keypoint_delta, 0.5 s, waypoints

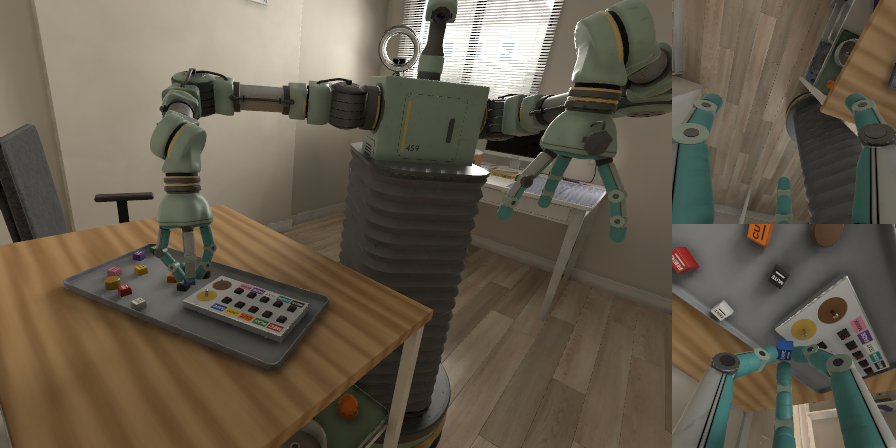R -237 340 572, 11 97 -21, 99 -12 -4, 13, tips 0 -17 146, 14 10 146, -9 5 144. L 347 144 508, 0 100 0, -99 0 -15, 142, tips 0 82 147, 71 -41 147, -71 -41 147. Base. Camera 419, 3 35 93, 100 -10 0

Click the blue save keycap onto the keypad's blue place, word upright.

R553504486549499522512502552t500504498i496495498m500500500 L500500500499500500499500499 B500500500
